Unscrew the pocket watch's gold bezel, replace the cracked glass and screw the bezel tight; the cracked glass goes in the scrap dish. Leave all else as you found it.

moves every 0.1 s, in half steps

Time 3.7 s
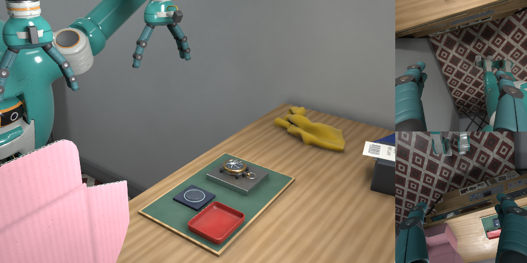C525 R420567443500600500581500558126t500425646i512574647m488574647e362523397 L479568504500600500419500442126t500575645i512426647m488426647e460527575

hold
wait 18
B502502502
B507506506
B515513512
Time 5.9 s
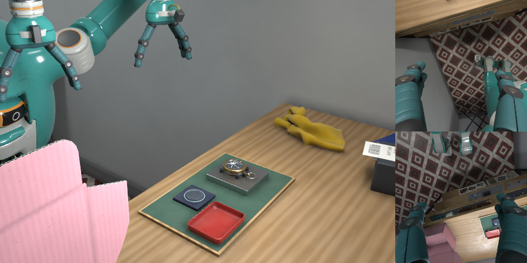C525 R423567444501600500580499559126t500425646i512574647m488574647e364523397 L481568505500600500419500441126t500575645i512426647m488426647e461527575

B523519518
B529525523
B534530528
B537533532
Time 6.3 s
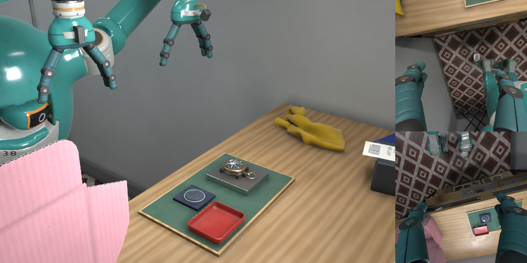C525 R444567445501600500576499565126t500425646i512574647m488574647e387523394 L498568511500600500424500435126t500575645i512426647m488426647e471527579

B540535534
B541536534
B541537534
B540536533
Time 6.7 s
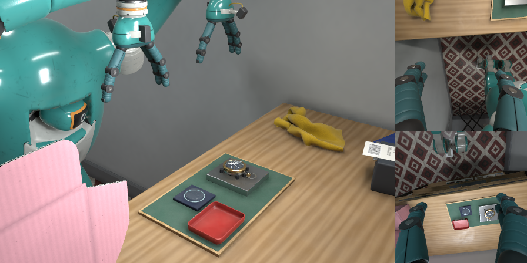C525 R473567450500600500569500573126t500425646i512574647m488574647e421523394 L520568521500600500431500428126t500575645i512426647m488426647e486527586

B537533531
B533529528
B528525524
B522519519
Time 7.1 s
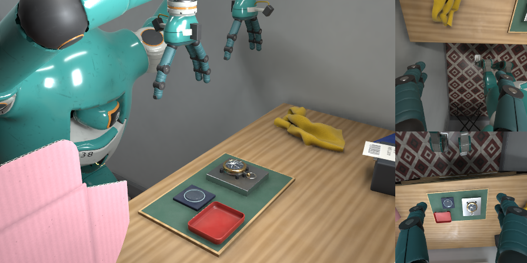C525 R496567457500600500563500578126t500425646i512574647m488574647e450523396 L537568531500600499437499422126t500575645i512426647m488426647e498527593

B515512512
B508506506
hold
hold
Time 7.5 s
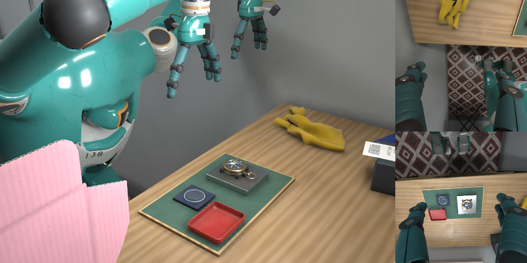C525 R500567458500600500561500579126t500425646i512574647m488574647e458523397 L540568533500600499438499421126t500575645i512426647m488426647e501527595

hold
hold
Rt500501500i500499500m500499500 L501502497500502500500t500499500i500501500m500501500
R498504492t500509500i500491500m500491500 L497504486500512500500t500491500i500509500m500509500
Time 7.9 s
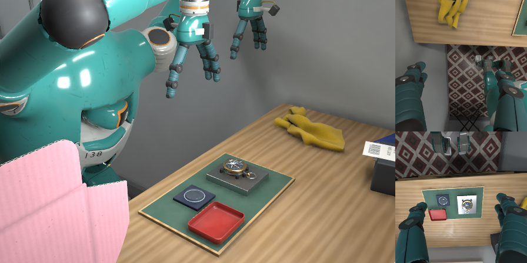C525 R500567458500600500561500579126t500426646i512573647m488573647e457523397 L539568532500600500437500422126t500574646i512427647m488427647e501527595

R496510482t500512500i500488500m500488500 L494508470500524500500t500488500i500512500m500512500
R493518468t500511500i500489500m500489500 L490516443500544500500t500489500i500511500m500511500
R492524457t500508499i500490499m500490499 L488522421500562500500t500492500i500511500m500511500
R493526454t500507500i500489500m500489500 L488524417502566499500t500493500i500511500m500511500
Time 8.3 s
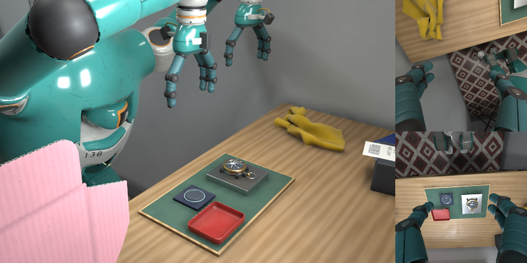C525 R498571450500600500561499579101t500439646i512558647m488558647e455525391 L537572519500600500413500450102t500561646i512442647m488442647e515532590

R492524457t500506500i500489500m500489500 L488522421500562500500t500494500i500511500m500511500
R491524455t500506500i500488500m500488500 L487524419500564500500t500494500i500511500m500511500e624586408
R491526453t500507500i500489497m500489497 L487528415500568500500t500494500i500511497m500511497e603570396
R492526451502500499500t500508500i500489492m500489492 L485528410500570500500t500493500i500511493m500511493e575540394
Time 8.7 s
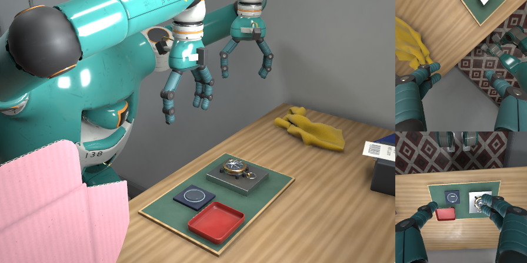C525 R497577441501600501561499579080t500447646i512544645m488544645e450530384 L534577501500600500400500497081t500554646i512456646m488456646e540548572

R490526452t500508499i500489488m500489488 L483528410501570502500t500492499i500512488m500512488e553518403
R490526452t500509497i500495493m500495493 L484528412500570500500t500491497i500505493m500505493e536500414
R491528453t500509494i500497495m500497495 L486530411498570501500t500491494i500503494m500503494e527496418
R491526453t500509490 L486530411498570501500t500491491e520492423
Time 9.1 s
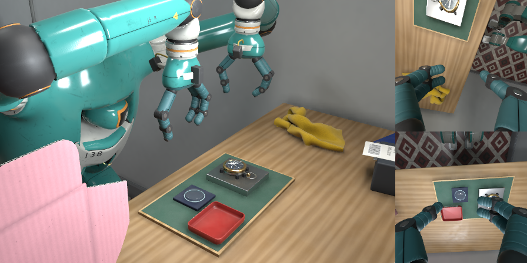C525 R495583430501600501561498579060t500458642i512535636m488535636e444534376 L530584482500600500412499548061t500542642i512464636m488464636e550550552

R492526451t500505493 L485532414500570500500t500495493i500501498m500501498e517496421
R491526449t500504494 L485532414500572500500t500496494e512496421
R490528452t500502501i500499499m500499499 L485534414498570501500t500498500i500502500m500502500e508506416
R491526453t500498503i500500499m500500499 L487536415498570501500t500502502i500500501m500500501
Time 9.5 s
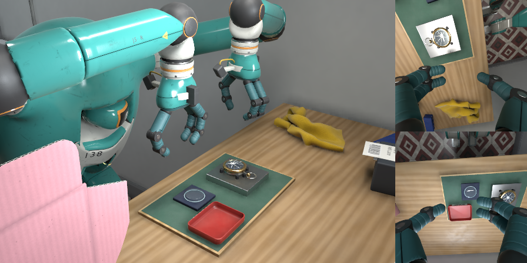C525 R493588419501600501561498579054t500464636i512534635m488534635e437539370 L527591463500600501449499586055t500537636i512466635m488466635e552550533

R491526453t500500498 L486540418500570500500t500499498i500499500m500499500
R491524455i500501500m500501500 L486544427500566500500i500499500m500499500
R494522461502500499500 L490544438497558499500
R495516471t500501499 L493538459497544499500
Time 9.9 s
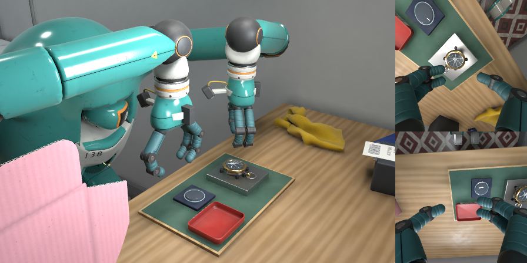C525 R491593410501600502561497579054t500464633i512535634m488535634e430543366 L524600448500600500493500600054t500536634i512465635m488465635e552557517

R497510481 L497528479500528500500
R497506490 L498516492500514500500
hold
hold
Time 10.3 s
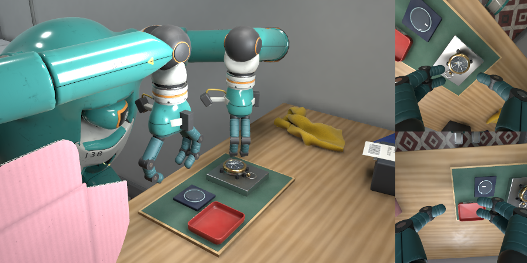C525 R491594409501600502561497579054t500464634i512535634m488535634e428544365 L524603446500600500502500600054t500536634i512465635m488465635e552560514

hold
hold
L500504500500502500500
L500512500500506500500
L499522498500510500500
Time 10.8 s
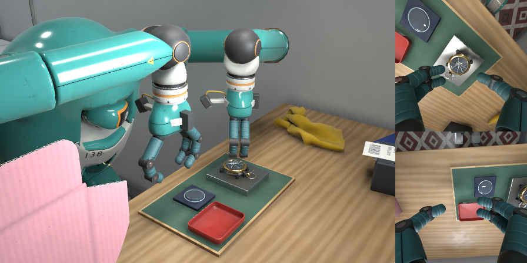C525 R491594409501600502561497579054t500464634i512535634m488535634e429544365 L524604446500600500504500600054t500536634i512465635m488465635e552560514

L498528496500514500500
L497532495500516500500
L498532496500516500500
L499530498500514500500
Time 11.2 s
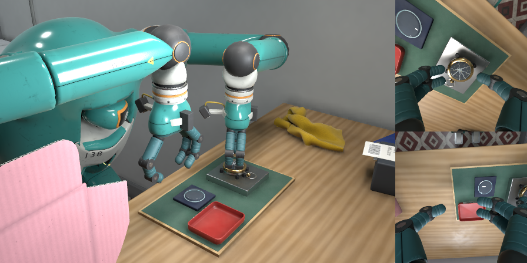C525 R491594409501600502561497579054t500464634i512535634m488535634e429544365 L523611446500600500516500599054t500536634i512465635m488465635e552564514

L501526497500512500500
L500518500500508500500
L500510500500504500500t500498498i500504496m500504496
L500504500t500496496i500505496m500505496
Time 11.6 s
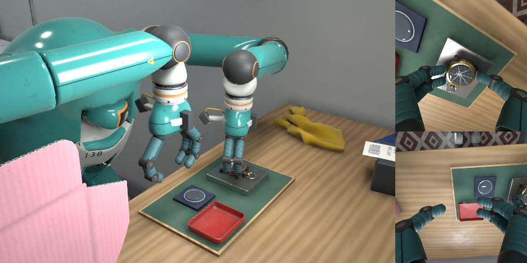C525 R491594409501600502561497579054t500464634i512535634m488535634e429544365 L523615445500600500521500598051t500535633i512467633m488467633e552566514

Lt500496496
Lt500497498i500504499m500504499
Li500504499m500504499
Lt500498500i500506500m500506500
Lt500500502i500502499m500502499
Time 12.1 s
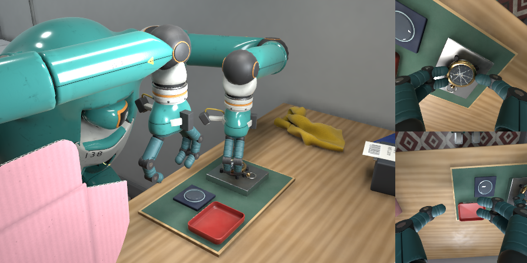C525 R491594409501600502561497579054t500464634i512535634m488535634e429544365 L523615445500600500521500598045t500533630i512471631m488471631e552566514

Lt500498501i500502499m500502499
Lt500496498i500503498m500504498
Li500503499m500503499
hold
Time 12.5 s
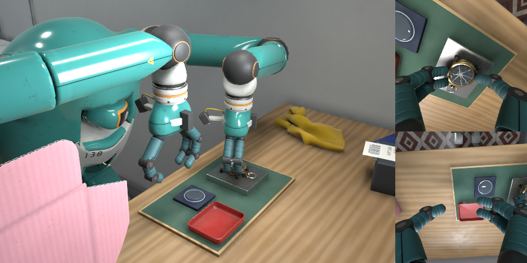C525 R491594409501600502561497579054t500464634i512535634m488535634e429544365 L523615445500600500521500598045t500533630i512471631m488471631e552566514

hold
L500500500498484501500t500495499i500504499m500504499e501492506
L500500500498464501500
L502500499500432500500t500494498i500505498m500505498
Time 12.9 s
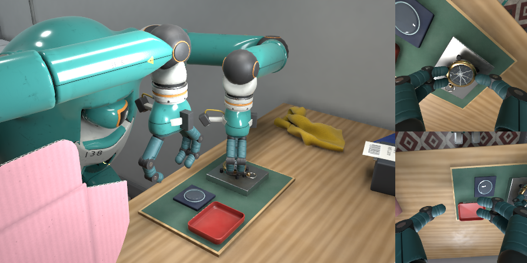C525 R491594409501600502561497579054t500464634i512535634m488535634e428543365 L523615445500600500503500600045t500533630i512471631m488471631e552565514

R500500500 L503502501500404500500
L503500501499392498500t500493497i500506498m500507498
L503500501499390498500
L502500499500388500500t500492497i500507498
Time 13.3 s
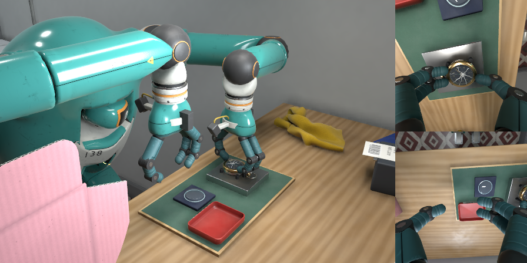C525 R491594409501600502561497579054t500464634i512535634m488535634e428543365 L523615445500600500431500572045t500533630i512471631m488471631e552565514

L502500499498388501500e500492500
Re501498502 L503500501497388499500t500490497i500508498m500508498
L501500502499390498500
L501500502500390500500t500489496i500509497m500509497
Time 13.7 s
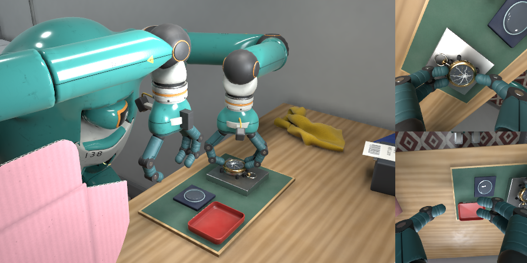C525 R491594409502600502561497579054t500464634i512535634m488535634e428543365 L524615445500600500400500499045t500533630i512471631m488471631e553564514

L501502502500390500500
L503502501499388498500
L501502502499388498500t500487495i500510496m500510496
L501502502499388498500e500494500
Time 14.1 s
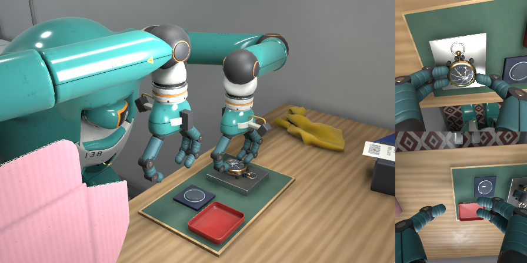C525 R491594409501600502561497579054t500464634i512535634m488535634e428543365 L524615445500600500433500426045t500533630i512472631m488471631e553564515

L501502502500390500500
L501500502500390500500t500486495i500511496m500511496
L501500502500388500500
L501502502499390498500
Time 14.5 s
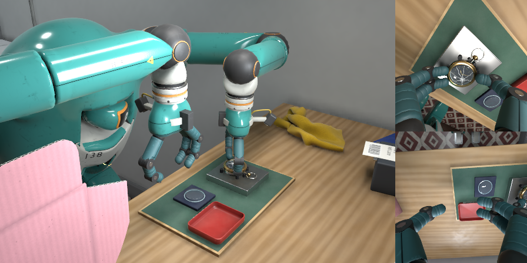C525 R491594409501600502561497579054t500464634i512535634m488535634e428544365 L524615446500600500509500400044t500533630i512472631m488471631e553563515

L501502502499390498500e500488504
L501502502500390500500
L501502502500390500500
L500502500500390500500
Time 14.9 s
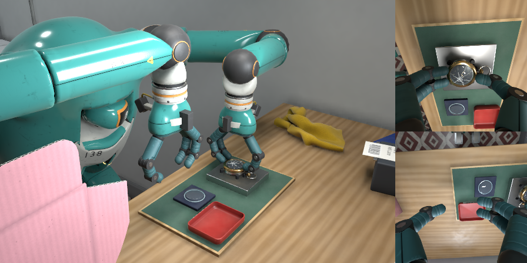C525 R491594408501600502561498579054t500464634i512535634m488535634e428543365 L523615446500600500579500438044t500533630i512472631m488471631e552561515

L500502500500390500500
L500502500500390500500
L500500500500388500500
L500500500500390500500e500492500
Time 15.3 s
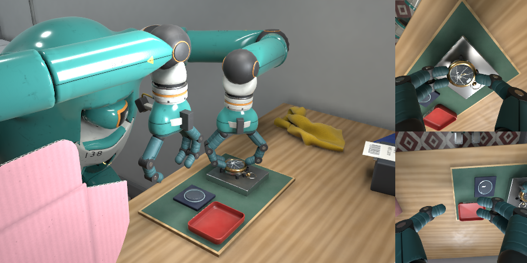C525 R491594409501600502561497579054t500464634i512535634m488535634e428543365 L523615446500600500600500506044t500533630i512472631m488471631e552561515

L500502500500394500500
L500500500500412500500
L500500500500436500500t500489496i500508497m500509497
L500502500499466498500t500496499i500503499m500503499
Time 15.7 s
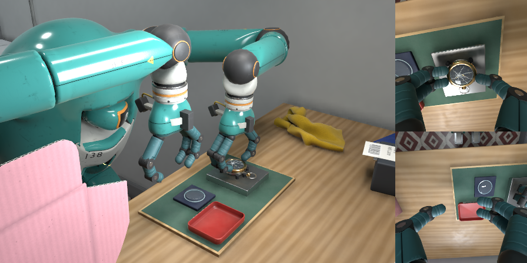C525 R491594409501600502561497579054t500464634i512535634m488535634e428544365 L523615445500600500574500567044t500533630i512472631m488471631e552560515

Lt500501501i500499500m500499500
L501502502500498500500t500502502i500498500m500498500
Lt500504505i500496500m500496500
L500500500t500504506i500496501m500496501
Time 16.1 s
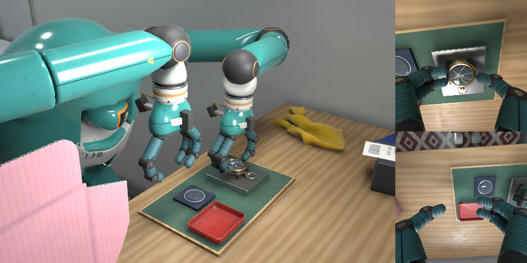C525 R491594409501600502561497579054t500464634i512535634m488535634e428544365 L523615446500600500573500569050t500536634i512469631m488469631e552560515

Lt500501502
Lt500499499i500496504m500496504
Li500497503m500497503
hold
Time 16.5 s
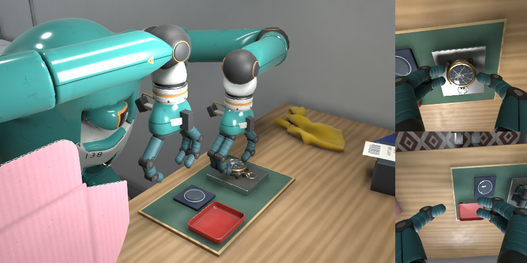C525 R491594409501600502561497579054t500464634i512535634m488535634e428544365 L523615446500600500573500569054t500536634i512465635m488465634e552560515

L500500500498504501500t500500499
L500500500500522500500
L500500500500546500500
L500500500500572500500
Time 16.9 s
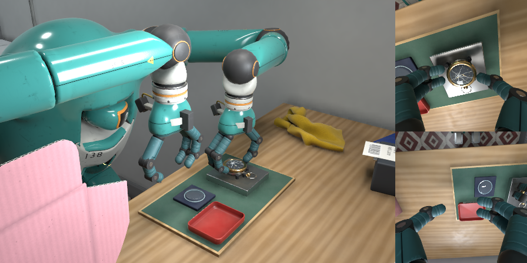C525 R491594409501600502561497579054t500464634i512535634m488535634e428544365 L523615445500600500587500549054t500536633i512465635m488464635e552560515

L500500500501594502500e499500498
L500500500503602501500
L500498500500606500500
L500500500500606500500
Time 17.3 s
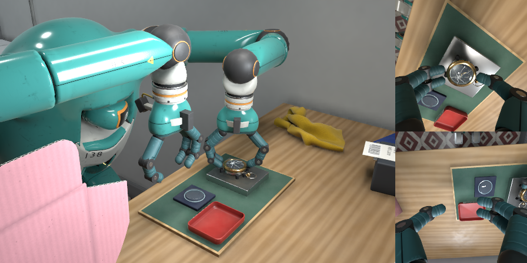C525 R491594409501600502561497579054t500464634i512535634m488535634e428543365 L523614446500600500599500485054t500536633i512465635m488464635e552561515

L500500500500604500500
L500500500500604500500e499500498
L500500500500606500500
L500500500502606499500
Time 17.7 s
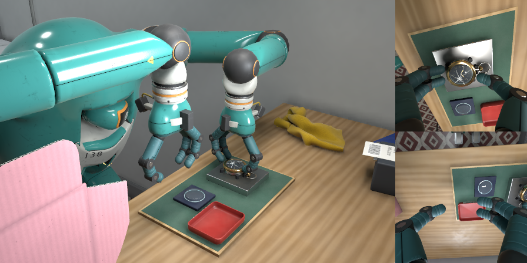C525 R491594409501600502561497579054t500464634i512535634m488535634e428543365 L523614446500600500560500420054t500536633i512465635m488464635e553562515

L500500500502606499500
L503500501500606500500
L501500502501606502500
L500500500501604502500e499498498
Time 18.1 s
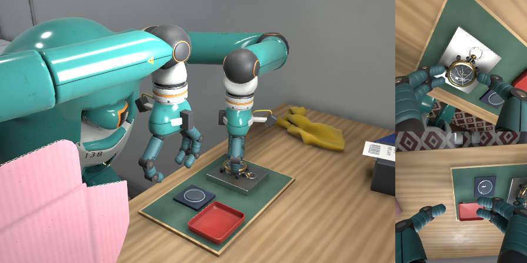C525 R491594409501600502561498579054t500464634i512535634m488535634e428543365 L524614446500600500476500403054t500536633i512465635m488464635e553563515

L499500498500606500500
L502500499500604500500
L500500500500604500500
L500500500500606500500
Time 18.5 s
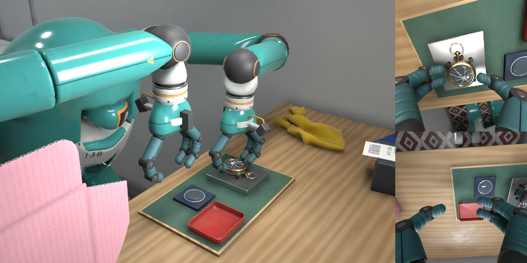C525 R491594409501600502561497579054t500464634i512535634m488535634e428543365 L524614446500600500415500447054t500536633i512465635m488464635e553564515

L500502500502604499500
L500502500502606499500e500498500
L500502500501602502500
L500502500501584502500
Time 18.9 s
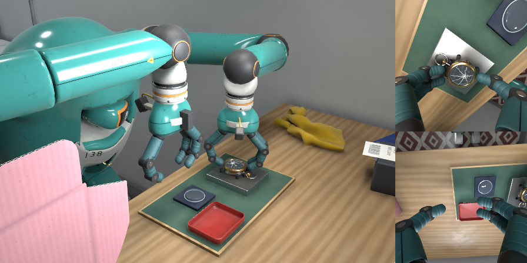C525 R491594409501600502561497579054t500464634i512535634m488535634e428543365 L524615446500600500402500520054t500536633i512465635m488464635e553564515

L500502500500562500500t500498498i500505496m500505496
L500500500500532500500t500495496
Li500505497m500505497
L500500500500502500500t500502502i500504499m500504499
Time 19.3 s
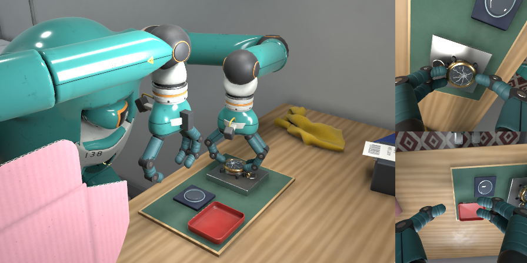C525 R491594409501600502561497579054t500464634i512535634m488535634e428543365 L523615446500600500408500540046t500532630i512469631m488469631e553565515

Lt500503503i500506500m500505500
Lm500502500
Lt500497499i500501499m500502499
Lt500494498i500501499
Lt500494496i500502499m500503499
Li500503499
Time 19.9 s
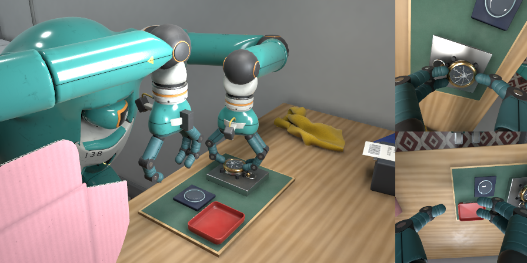C525 R491594409501600502561497579054t500464634i512535634m488535634e428543365 L524615445500600500408500540045t500533630i512471631m488471631e553565515

Li500504499
Lm500504499
hold
L500500500500496500500
L500500500500482500500
L500500500500462500500t500495498i500505498m500505498
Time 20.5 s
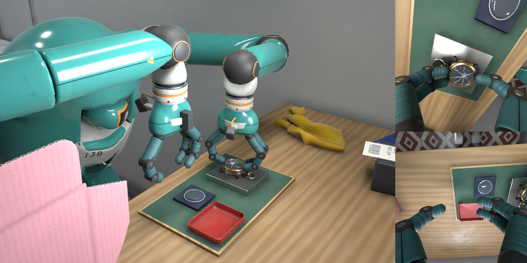C525 R491594409501600502561497579054t500464634i512535634m488535634e428543365 L524615445500600500405500531045t500533630i512472631m488471631e553565514

L501500502500434500500
L501500502500410500500t500494498i500506498m500506498
L501500502500398500500
L501500502499396498500t500492498i500507498m500507498e500494500
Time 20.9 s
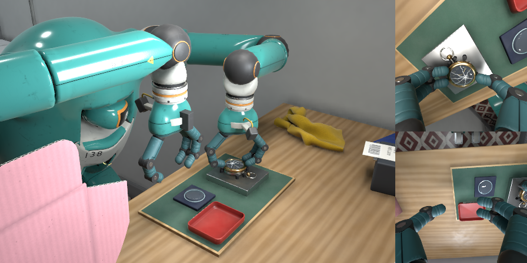C525 R491594409501600502561497579054t500464634i512535634m488535634e428543365 L524615446500600500406500466045t500533630i512472631m488471631e553565515

L501500502499396498500
L501500502500396500500
L500502500500396500500t500490497i500508497m500508497
L500502500499394498500e500492500
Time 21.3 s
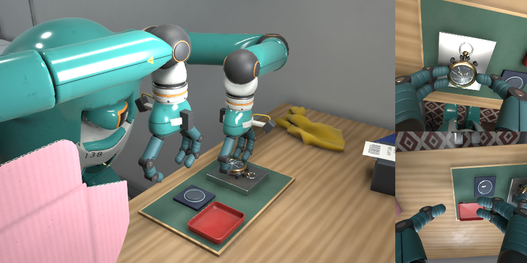C525 R491594409501600502561497579054t500464634i512535634m488535634e428543365 L524615446500600500456500410044t500533630i512472631m488472631e553564515

L500502500499396498500
L500502500500396500500t500488496i500509497m500509497
L500502500500396500500
L500502500499396498500
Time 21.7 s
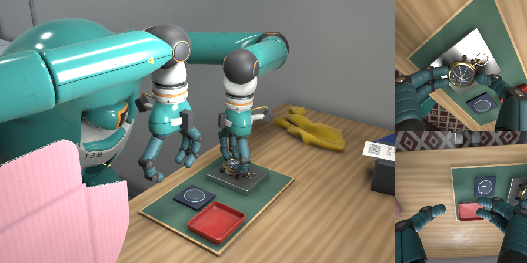C525 R491594409501600502561497579054t500464634i512535634m488535634e428544365 L523615446500600500531500405044t500533630i512472631m488472631e553563515

L500502500499398498500t500487495i500510496m500510496
L500502500500396500500e500488504
L500502500500396500500t500486495i500511495m500511496
L502502499500396500500
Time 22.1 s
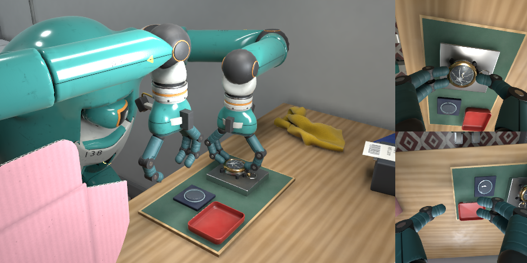C525 R491594408501600502561498579054t500464634i512535634m488535634e428543365 L523615446500600500588500453044t500533630i512472631m488472630e552561515

L500502500498396501500
L500502500498396501500
L500502500500396500500
L502502499500400500500
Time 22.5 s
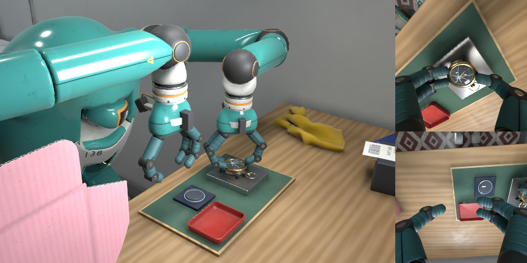C525 R491594409501600502561498579054t500464634i512535634m488535634e428543365 L523615446500600500596500528044t500533630i512472631m488472630e552561515

L502502499500422500500
L500500500500448500500
L500492500500474500500
L500486500
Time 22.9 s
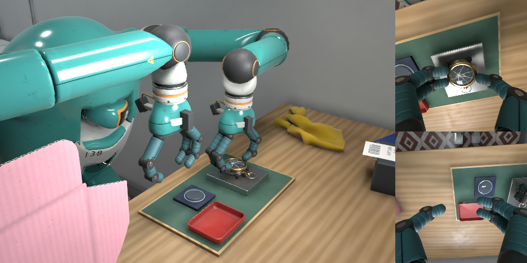C525 R491594409501600502561497579054t500464634i512535634m488535634e428543365 L523614446500600500582500557044t500533631i512472631m488472631e552560515

L500488500
hold
hold
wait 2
Rt500505496i500495496m500495496 L503482505
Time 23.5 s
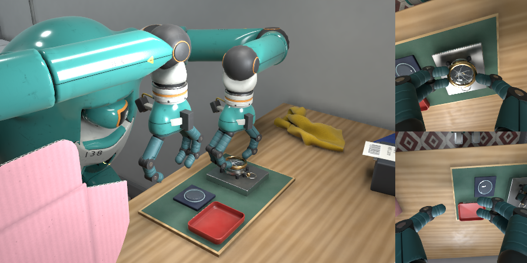C525 R491594409501600502561497579053t500464634i512535634m488535634e428543365 L523613446500600500582500558044t500533631i512472631m488472631e552560515

R504500503 L510462515
R513502514 L528448540e505466547
R526504530i500496499m500496499 L547446568
R550508556e567498532 L560456586
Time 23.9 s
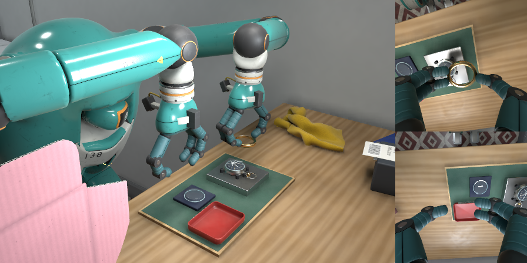C525 R495595413501600502561497579043t500469630i512529630m488529630e432544366 L531602456500600500582500557044t500533631i512472631m488472631e553554525

R570510575t500501500i500498500m500498500e588494548 L566470595
R577516585t500502500i500501500m500501500e595502558 L567486596
R577520585i500499500m500499500e595508567 L566492595
R577522585i500499500m500499500e585510570 L560496586
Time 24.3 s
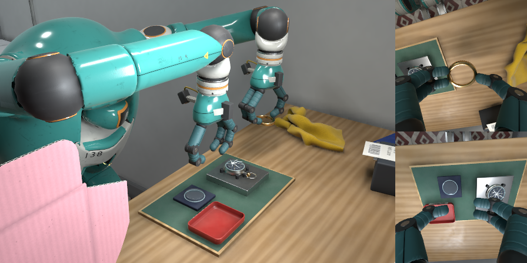C525 R511599431501600502561498579040t500471630i512528630m488528630e452544379 L545599476500600500582500558044t500533631i512472631m488472631e551551548

R575526581i500499500m500499500e578514573 L552500575
R566532570e564518567 L536502551
R553536559e550520558 L523502529
R534532537 L511500513
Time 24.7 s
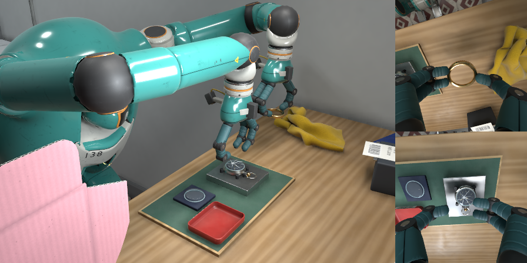C525 R524605446501600502561498579040t500471630i512527630m488527630e467547394 L552599486500600500582500557044t500533631i512472631m488472631e546550560

R517528516
R506516504
hold
hold
hold
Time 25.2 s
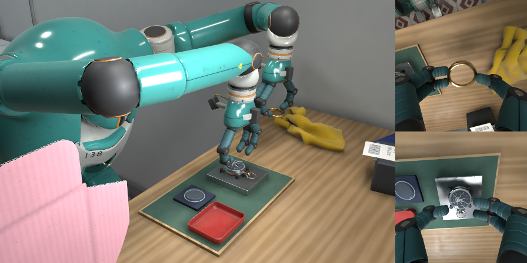C525 R526608447501600502561498579040t500471630i512527630m488527630e469549396 L552599486500600500582500558044t500533631i512472631m488472631e546550561

hold
R498506501
R496518502
R496522502
R497520504
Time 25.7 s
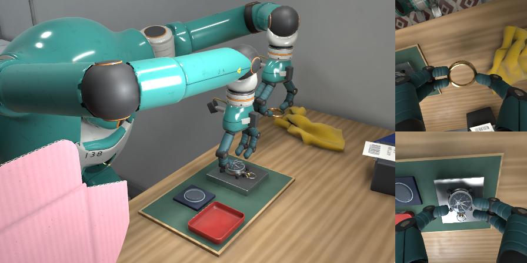C525 R525611447501600502561498579040t500471630i512527630m488527630e469551395 L552599486500600500582500558044t500533631i512472631m488472631e546550561

R499514503
R498508501
R499504498
R499504498
